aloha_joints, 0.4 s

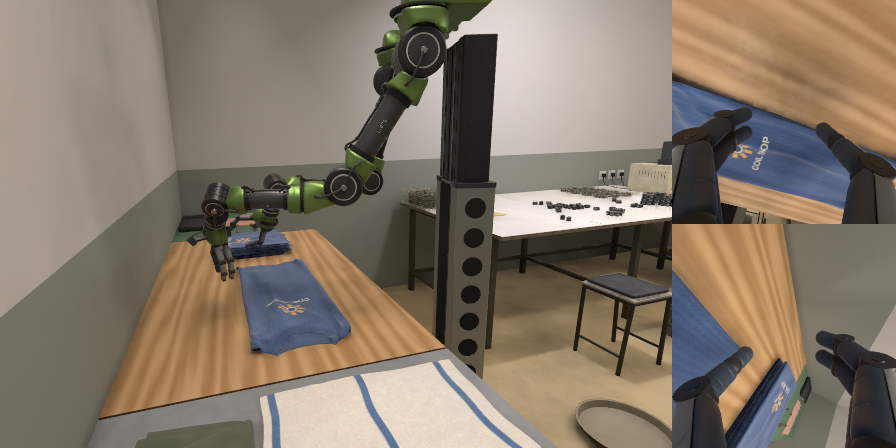R joints -23 12 84 -14 -86 29, 651 -81 963, 82 -17 -55, 57 4 82, 69, tips 0 -44 146, 12 43 147, -12 43 147. L joints 1 25 66 34 -73 120, 645 174 920, -7 -1 -100, 57 -82 -3, 70, tips 0 44 146, 12 -43 147, -12 -43 147. Torso joints 758. Base. Camera 281 1262 1308, 2 -97 -22, -100 -1 -2
[0.024, 0.443, 1.147, 0.601, -1.282, 2.089, 0.55, 0.000, 0.044, 0.146, 0.012, -0.043, 0.147, -0.012, -0.043, 0.147, -0.402, 0.218, 1.472, -0.250, -1.504, 0.503, 0.55, 0.000, -0.044, 0.146, 0.012, 0.043, 0.147, -0.012, 0.043, 0.147, 0.758, 0.000, 0.000, 0.000]

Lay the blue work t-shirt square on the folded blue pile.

[0.005, 0.435, 1.120, 0.647, -1.288, 2.008, 0.56, 0.000, 0.044, 0.146, 0.012, -0.043, 0.147, -0.012, -0.043, 0.147, -0.464, 0.177, 1.490, -0.303, -1.532, 0.219, 0.55, 0.000, -0.044, 0.146, 0.012, 0.043, 0.147, -0.012, 0.043, 0.147, 0.758, 0.000, 0.000, 0.000]
